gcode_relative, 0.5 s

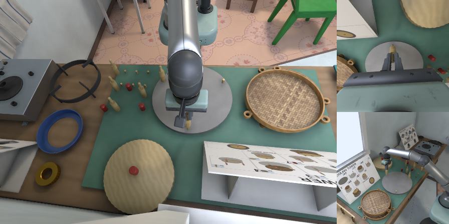R 699 97 140, 0 0 -100, 0 -100 0, 9. Camera 954 124 668, -45 -15 -88, -11 99 -11

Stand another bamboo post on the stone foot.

G91 G1 X1.1 Y0.9 Z-6.4 A0.0 B0.0 C0.0 S0.0
